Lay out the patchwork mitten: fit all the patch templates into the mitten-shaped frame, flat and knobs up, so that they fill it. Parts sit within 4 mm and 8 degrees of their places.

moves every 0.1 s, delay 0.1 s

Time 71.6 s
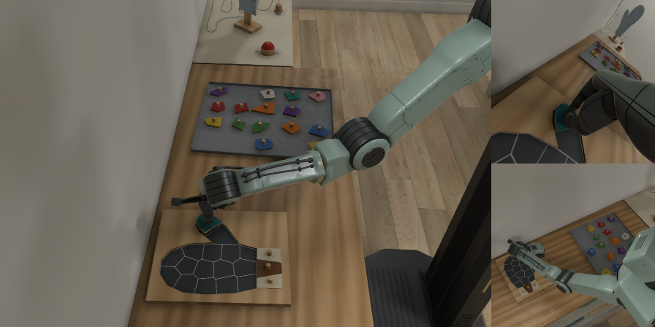C544 R474746459492600496493503600001t520540649i522568650m508553585r487549576e566685462

R500505501
R500502501501500498500
R499502500503500496500
R498502499505500494500
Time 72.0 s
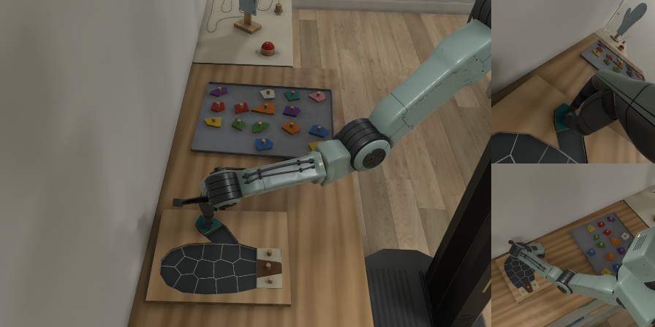C544 R474748460491600496493504600001t520540649i522568650m508553585r487549576e566685462

R498502498505500495500
R498502498503500496500t500502499
R499502499t500501500i500499500
Rt500499500i500501500
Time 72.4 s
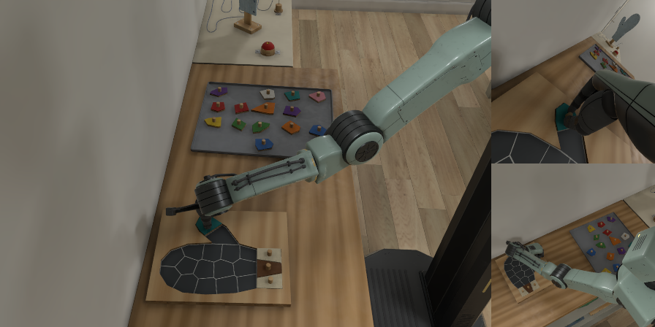C544 R474749459500600502493498600001t520540649i522568650m508553585r487549576e559676459

hold
Rt500499500i500501500
Rt500499500i500502500
Rt500496500i499503500
Rt500495500i499503500
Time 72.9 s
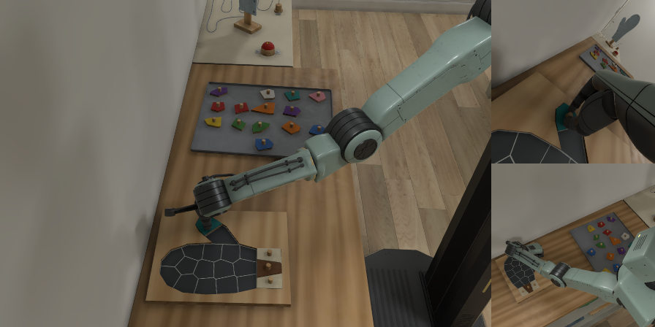C544 R474749459500600502493498600003t520539649i522570651m508553585r487549576e559675459

Rt500495500
R500499500i500501500
R500496500t500496500i499505500m500500501r500500501
R500492501t500498500i499506500m500500502r500499503
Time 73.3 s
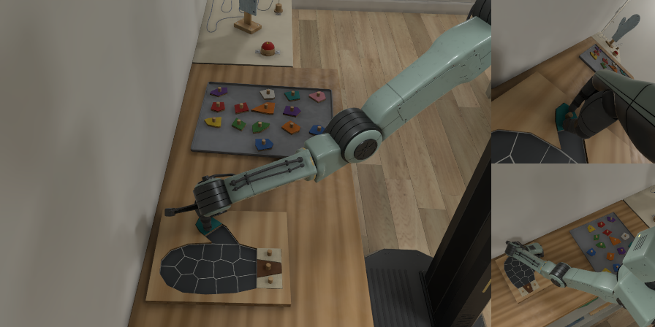C544 R474749459500600502493498600009t519534649i521572651m508553585r487549576e559675459

R501488503t500501500m500500503
R501485508501499500500r500499503
R503486520501498500500m500500502
R506489532500497500500
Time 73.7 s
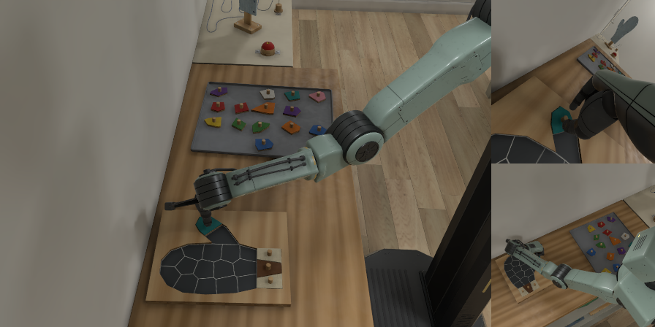C544 R474745460500600502493498600013t519533649i520578651m508553588r487548578e560678460

R508494545500495499500
R509498554500494499500
R510500558500494500500
R510500558500493500500
